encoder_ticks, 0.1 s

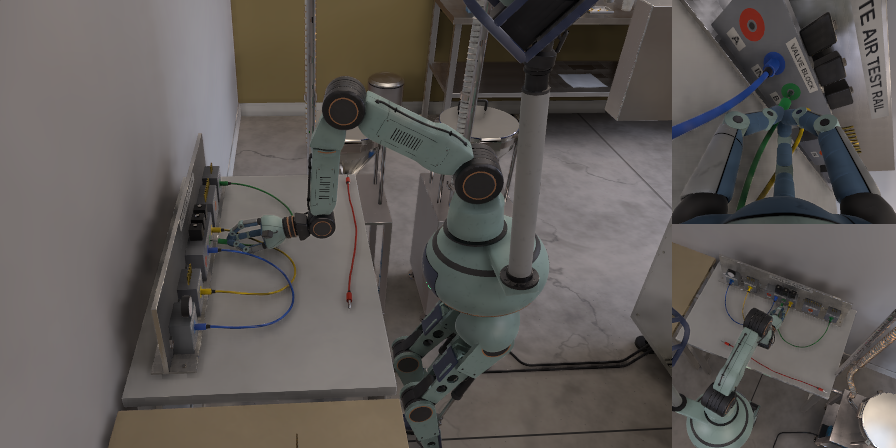R joints 8 50 120 -9 -75 62, 604 -60 901, 98 0 -21, 11 -87 49, 0, tips 0 -7 145, 1 3 143, -10 7 148. Torso joints 282. Base. Camera 437 1266 1856, -7 -82 -57, -100 7 2
2145,2615,3417,1948,1192,2748,0,0,-7,145,1,3,143,-10,7,148,282,0,0,2048

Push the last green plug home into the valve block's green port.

2142,2616,3398,1949,1208,2751,39,0,20,126,-26,-16,114,27,-16,111,282,0,0,2048
